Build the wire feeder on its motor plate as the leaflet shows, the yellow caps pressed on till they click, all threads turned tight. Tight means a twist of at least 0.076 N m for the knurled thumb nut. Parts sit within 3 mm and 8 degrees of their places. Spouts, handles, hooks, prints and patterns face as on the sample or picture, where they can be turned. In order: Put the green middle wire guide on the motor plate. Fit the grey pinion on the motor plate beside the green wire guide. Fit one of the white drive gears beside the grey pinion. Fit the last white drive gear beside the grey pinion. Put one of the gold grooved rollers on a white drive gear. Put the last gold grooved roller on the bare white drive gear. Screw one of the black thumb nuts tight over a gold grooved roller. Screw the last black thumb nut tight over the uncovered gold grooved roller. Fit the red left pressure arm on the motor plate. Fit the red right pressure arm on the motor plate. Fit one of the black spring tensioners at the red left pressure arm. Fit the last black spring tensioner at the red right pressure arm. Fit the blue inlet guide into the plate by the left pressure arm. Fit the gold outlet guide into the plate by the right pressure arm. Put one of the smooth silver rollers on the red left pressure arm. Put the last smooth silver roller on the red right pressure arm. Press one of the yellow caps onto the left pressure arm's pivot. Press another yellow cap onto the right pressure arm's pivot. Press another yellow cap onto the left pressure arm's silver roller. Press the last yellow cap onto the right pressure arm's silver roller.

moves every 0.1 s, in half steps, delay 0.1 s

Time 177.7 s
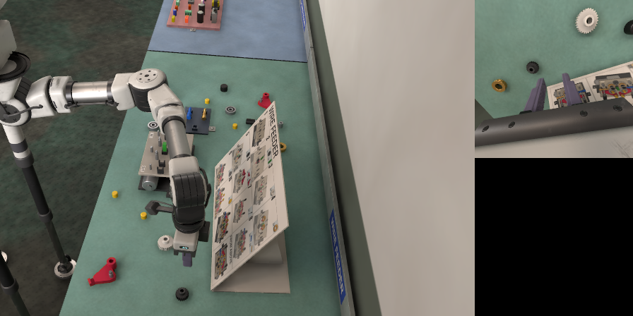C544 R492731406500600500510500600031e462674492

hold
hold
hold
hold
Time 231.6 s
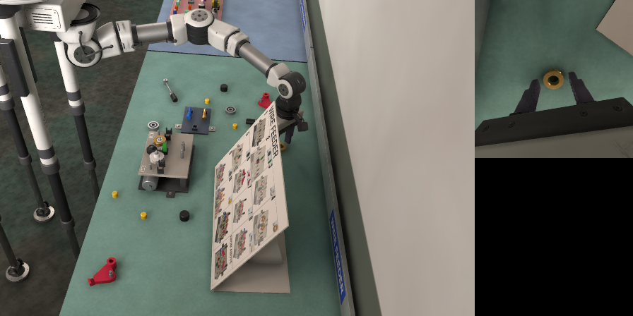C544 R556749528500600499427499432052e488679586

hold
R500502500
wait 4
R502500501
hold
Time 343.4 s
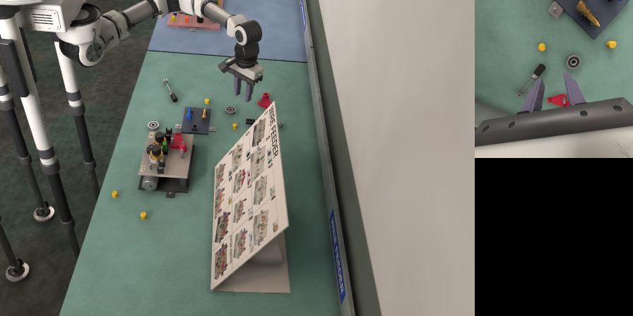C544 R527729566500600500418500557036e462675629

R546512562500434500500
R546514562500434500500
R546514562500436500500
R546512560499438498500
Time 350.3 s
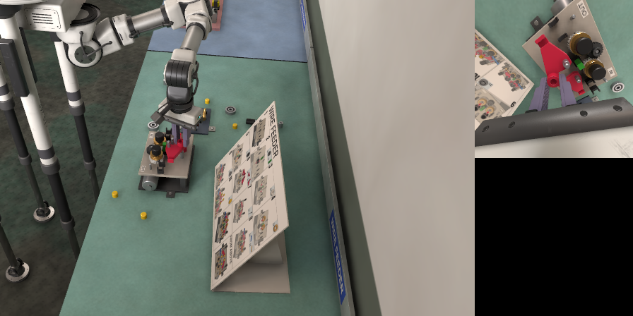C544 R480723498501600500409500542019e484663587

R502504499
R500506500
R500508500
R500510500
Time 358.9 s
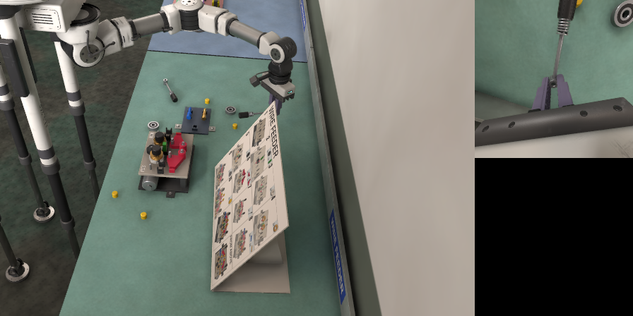C544 R549735554501600499435501576013e478680610

R432470494498434501500
R430472495498434501500
R430474495499434502500
R429474491499432502500
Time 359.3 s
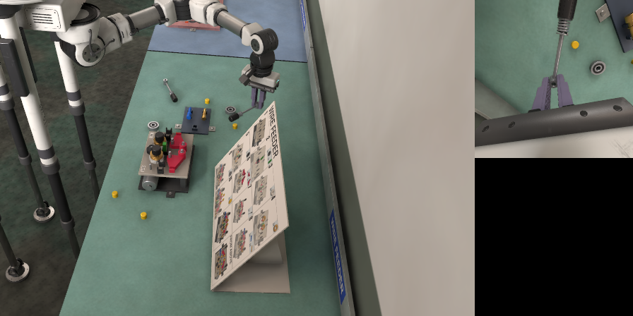C544 R532728553501600499405501531013e470675620

R430474488501432502500
R429478484501434502500
R431480482499434502500
R431484476498432501500
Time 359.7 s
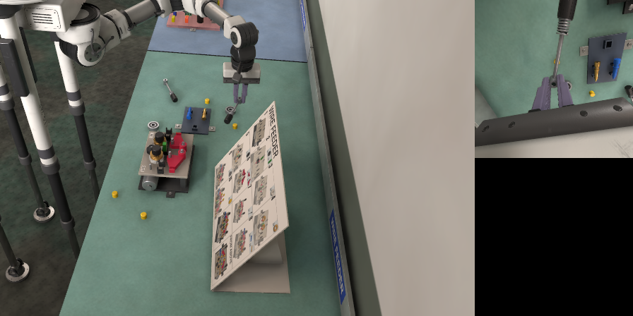C544 R519723551501600500401501489013e466670624

R433488469500432500500
R437492459501434502500
R443494452499434502500
R448496446498432501500
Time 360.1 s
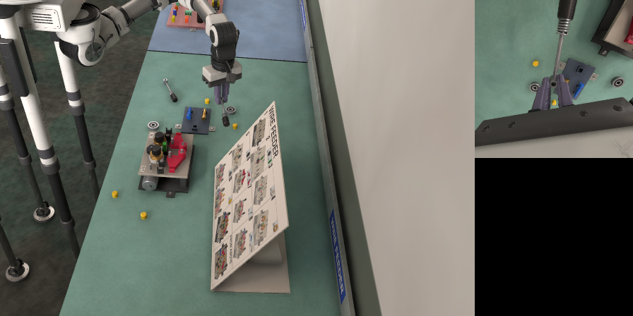C544 R503720543500600500421500439013e464662623

R452498441498432501500e514472469
R459498437498434501500e529500463
R467498432498434501500e536504457
R475498432498434501500e534492449
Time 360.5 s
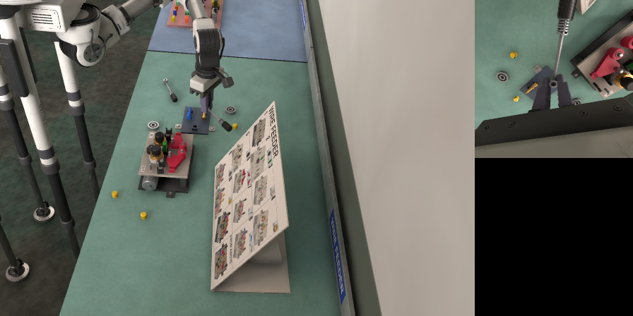C544 R495720532500600499454499411013e467659618

R481496431500438500500e539502446
R486496435500450500500e537510446
R490498443498464501500
R494498456498478501500
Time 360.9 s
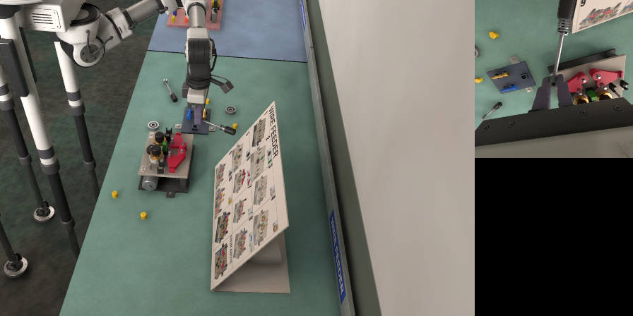C544 R490719518500600499496499400013e475659607

R496498470
R498500486500498500500
hold
hold
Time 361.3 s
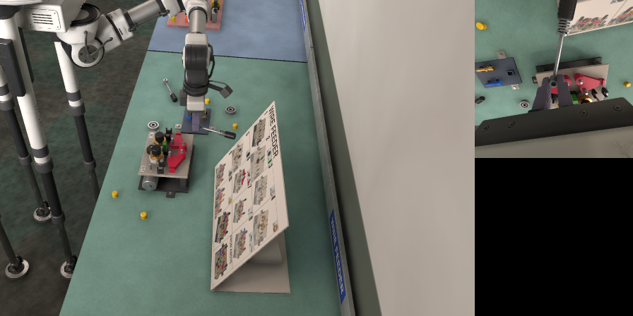C544 R489719511500600499506499400013e477658601

B499500500
B491502500
B477505500
B461508500
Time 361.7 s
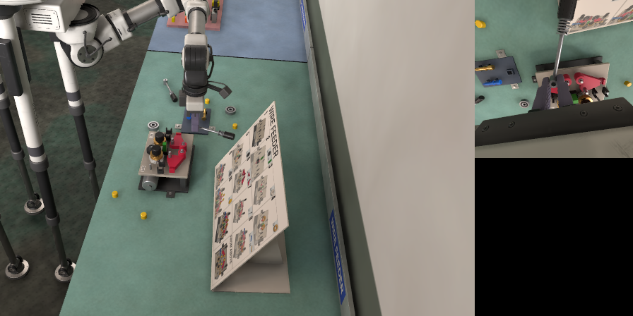C544 R486720512499600499506499400013e473658602

R496494501499498498500 B450511501
B447512501
B452511500
B463508500
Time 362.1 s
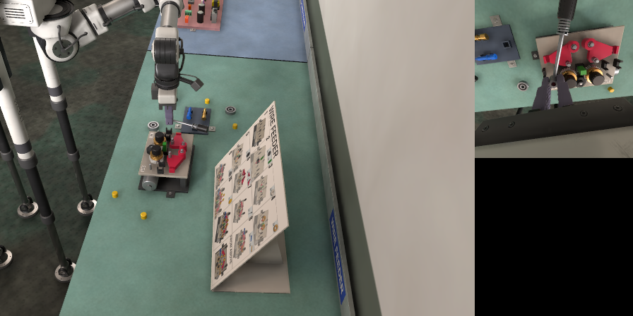C544 R467719517500600499507499400013e457658606

B478504500
hold
hold
hold
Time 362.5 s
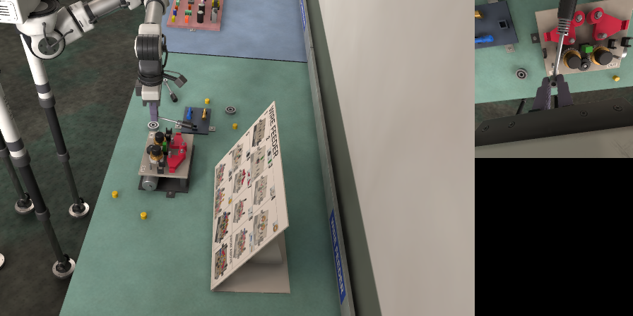C544 R459719519500600499507499400013e447658609

hold
hold
hold
hold
R500506500500496500500
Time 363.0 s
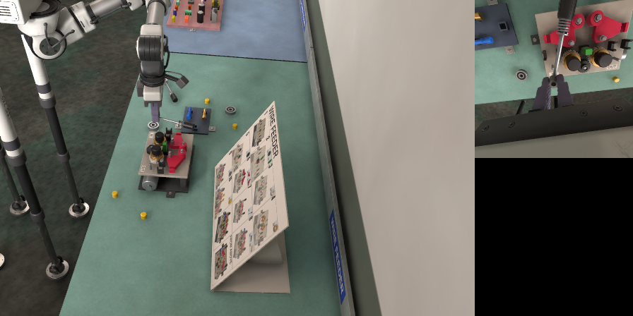C544 R459719519500600499507499400013e447658609

R500512500500490500500
R500520500500482500500
R500526500500474500500
R502530499500470500500
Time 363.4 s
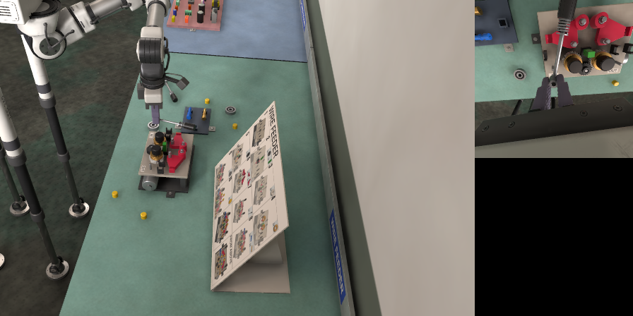C544 R459722519500600499517499401013e447658609

R502530501500470500500
R500522500500478500500
R500514500500488500500
R500508500500494500500
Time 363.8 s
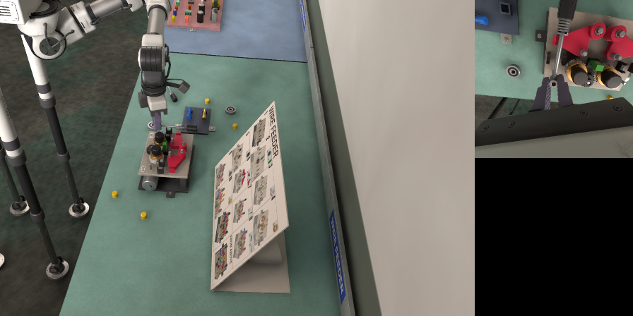C544 R459727519500600499534499406013e447659608

hold
hold
hold
R500500500502502499500
R500504500502504499500
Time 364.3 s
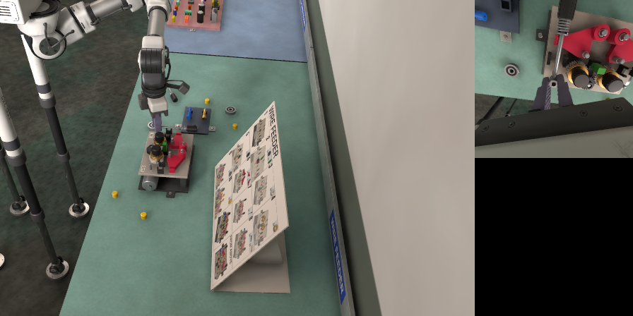C544 R459728519500600499536499407013e448659608

R502506499501504498500
R500508500
R500510500
R500510500
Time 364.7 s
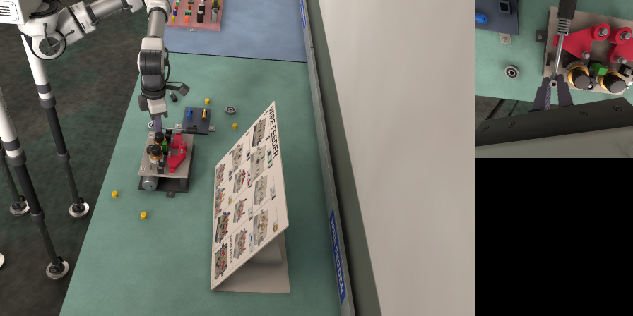C544 R459730519501600500534500406013e448659608

R500510500
R500510500
R501510502
R501510502
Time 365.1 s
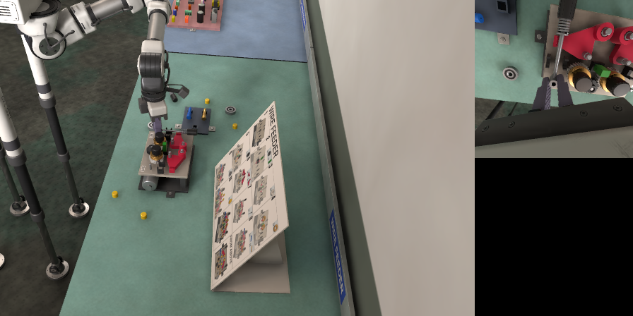C544 R460732519501600500534500406013e448660607

R500510500
R500510500
R500510500
R500510500
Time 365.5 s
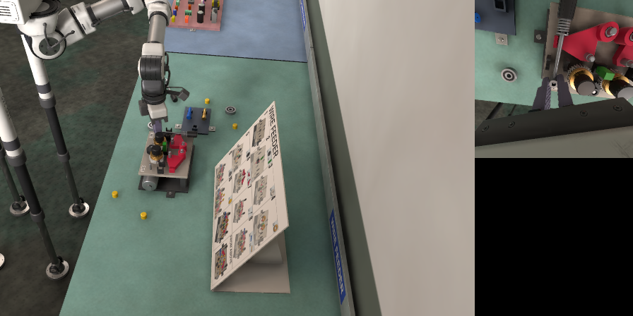C544 R460734519501600500534500406013e449661607

R500508500
hold
R500504500
hold
hold
R500500500
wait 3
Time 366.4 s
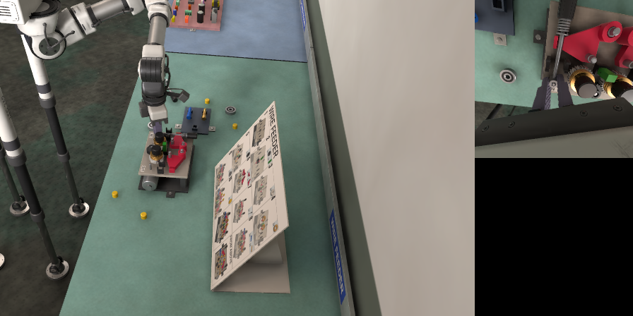C544 R460735519501600500534500406013e449661607

R500500500500500500510
R500500500500500500505
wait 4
R500498500
R500490500
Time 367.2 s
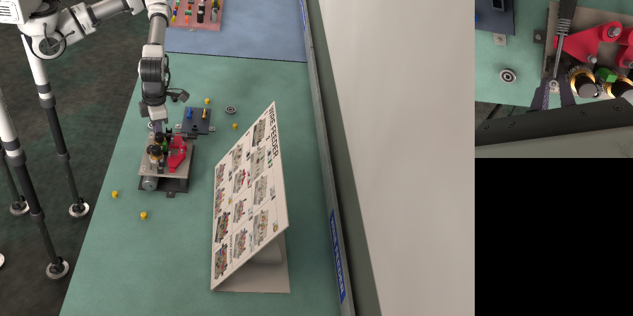C544 R460735519501600500534500406018e449661607

R500474500
R502452499
R501442502e496498507
R499448513502502501500e498514517
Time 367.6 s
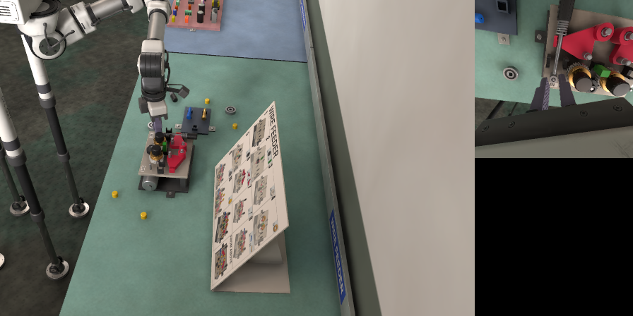C544 R460728519501600500534500406018e448659608

R497464528501506502500e491512527
R497478549500514500500e478506548
R494490570500522500511
R494502585500530500500
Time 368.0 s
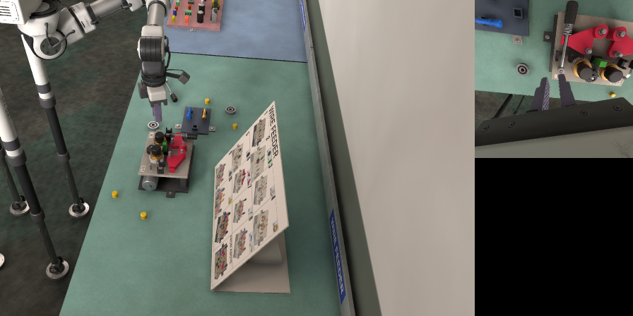C544 R459721527501600500527500404018e443661618

R495510593502534501500
R493514595502536501500
R493516595501538502500
R493518595500538500500
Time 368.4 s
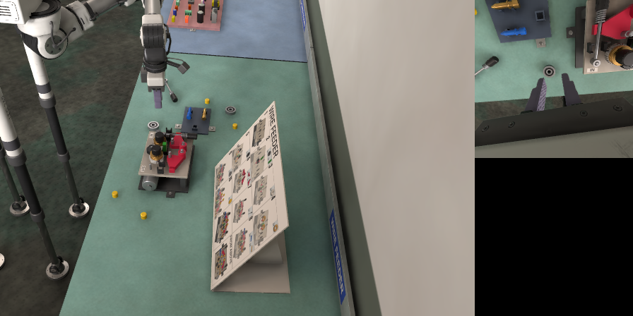C544 R458722544501600501506501400029e435665631

R495520595500536500500
R495520593502536501500e429538565
R493520593502536501500e427540558
R493520593502538499500
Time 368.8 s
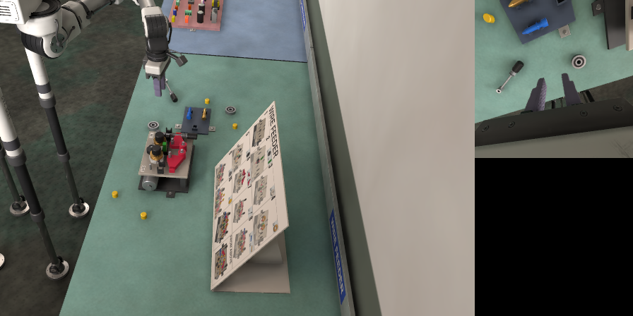C544 R456727567501600501475501403029e416675649

R493520595500538500500
R493522595501536502500
R495522593501536502500
R495520593502536499500
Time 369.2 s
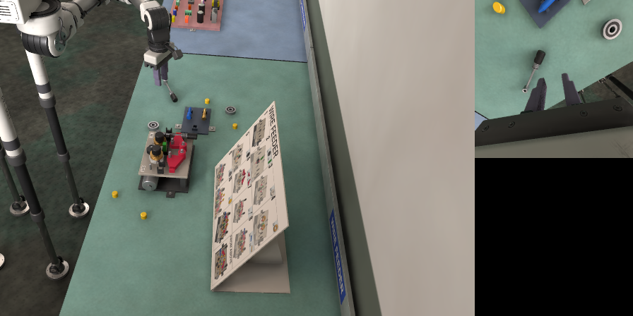C544 R455731587500600500450500413029e398682658

R493518589502534499500
R493516581502528501500
R495514564501520502500
R498510544500510500500
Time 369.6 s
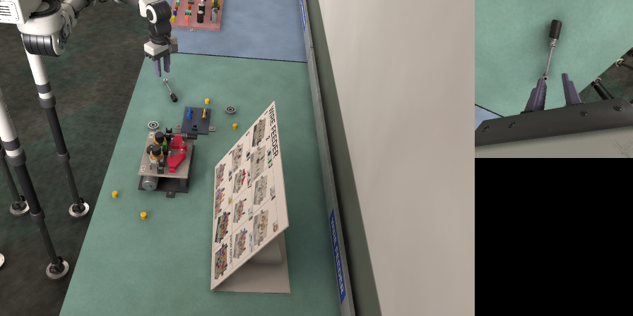C544 R454735603501600501434501425029e386685661

R499506525
R499502511
hold
hold
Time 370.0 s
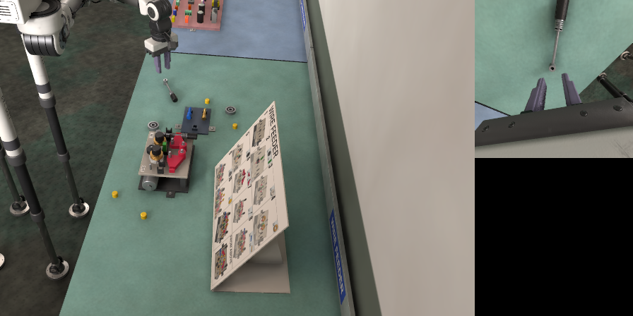C544 R453736609501600500430501428029e381687662

R504512499
R506526498
R505538496
R503544497e504530499
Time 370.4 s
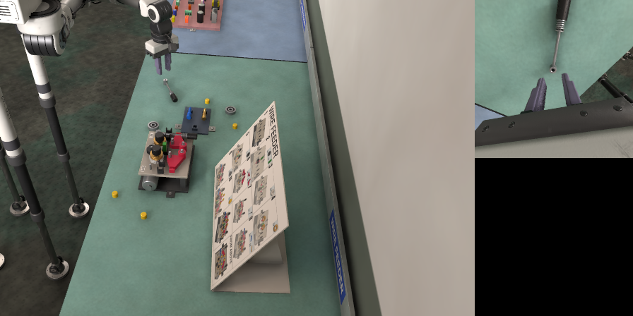C544 R454739609501600501430501428029e382688662

R504544499
R502538499
R500526500
R500518500
